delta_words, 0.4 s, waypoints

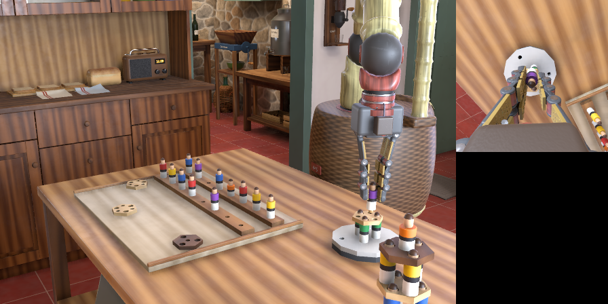R 292 390 1057, 0 100 0, -100 0 -9, 18. Base. Camera 537, 0 28 96, 100 2 0

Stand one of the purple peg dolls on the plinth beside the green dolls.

R right 31 near 12 ccw 1 tipright 1 close 18 B500500500
